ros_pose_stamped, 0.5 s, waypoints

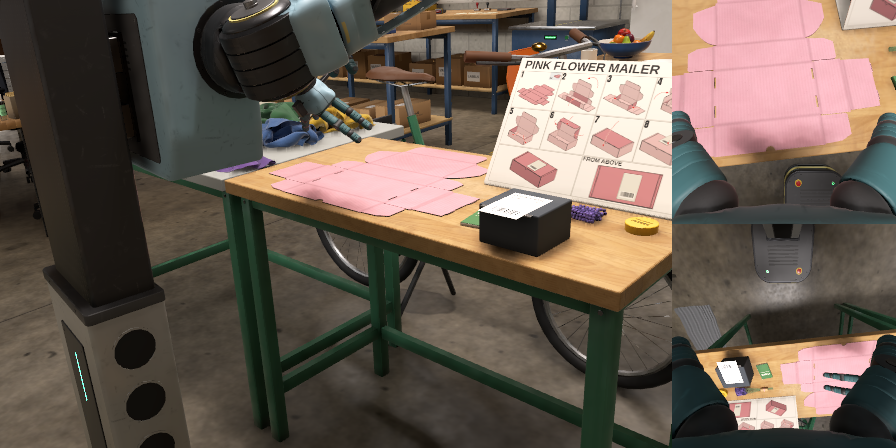R 285 5 1140, 0 0 -100, 0 100 0, 112, tips 19 -95 113, 19 94 113, -19 94 113, -19 -94 113. L 501 229 975, 57 0 -82, 0 -100 0, 112, tips 19 95 113, 19 -94 113, -19 -94 113, -19 95 113. Base. Camera -326 -901 1282, 54 77 -35, 80 -60 -7
right_pose: {position: {x: 0.2846, y: 0.0054, z: 1.1403}, orientation: {x: 0.001, y: -1.000, z: 0.000, w: 0.001}}
right_gripper: {position: 0.1117}
right_thumb: {thumb_x: 0.0186, thumb_y: -0.0945, thumb_z: 0.1129}
right_index: {index_x: 0.0186, index_y: 0.0936, index_z: 0.1135}
right_middle: {middle_x: -0.0186, middle_y: 0.0936, middle_z: 0.1135}
right_ring: {ring_x: -0.0186, ring_y: -0.0936, ring_z: 0.1135}
left_pose: {position: {x: 0.5009, y: 0.2294, z: 0.9754}, orientation: {x: 0.954, y: -0.001, z: 0.300, w: 0.002}}
left_gripper: {position: 0.1117}
left_thumb: {thumb_x: 0.0186, thumb_y: 0.0945, thumb_z: 0.1127}
left_index: {index_x: 0.0186, index_y: -0.0944, index_z: 0.1128}
left_middle: {middle_x: -0.0186, middle_y: -0.0943, middle_z: 0.1128}
left_ring: {ring_x: -0.0186, ring_y: 0.0945, ring_z: 0.1126}
base: {forward: 0.0000, left: 0.0000, turn_left: 0.000}

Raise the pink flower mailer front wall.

right_pose: {position: {x: 0.2847, y: 0.0065, z: 1.1402}, orientation: {x: 0.000, y: -1.000, z: 0.000, w: 0.001}}
right_thumb: {thumb_x: 0.0186, thumb_y: -0.0948, thumb_z: 0.1130}
right_index: {index_x: 0.0186, index_y: 0.0944, index_z: 0.1126}
right_middle: {middle_x: -0.0186, middle_y: 0.0944, middle_z: 0.1126}
right_ring: {ring_x: -0.0186, ring_y: -0.0944, ring_z: 0.1126}
left_pose: {position: {x: 0.5011, y: 0.2303, z: 0.9751}, orientation: {x: 0.954, y: -0.001, z: 0.300, w: 0.002}}
left_thumb: {thumb_x: 0.0186, thumb_y: 0.0943, thumb_z: 0.1128}
left_index: {index_x: 0.0186, index_y: -0.0943, index_z: 0.1126}
left_middle: {middle_x: -0.0186, middle_y: -0.0943, middle_z: 0.1126}
left_ring: {ring_x: -0.0186, ring_y: 0.0944, ring_z: 0.1125}
base: {forward: -0.0090, left: 0.1284, turn_left: 0.077}
